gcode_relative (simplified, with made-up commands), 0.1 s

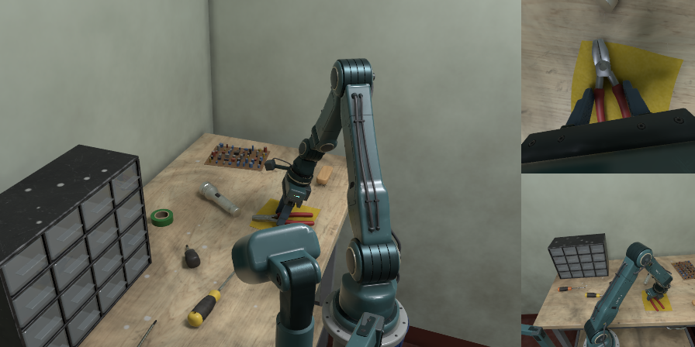R 287 -307 18, 32 12 -94, 36 -93 0, 47. Camera -58 804 804, 30 -82 -49, -94 -35 1

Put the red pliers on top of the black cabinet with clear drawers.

G91 G1 X0.0 Y0.0 Z8.0 A0.0 B0.0 C0.0 S37.5
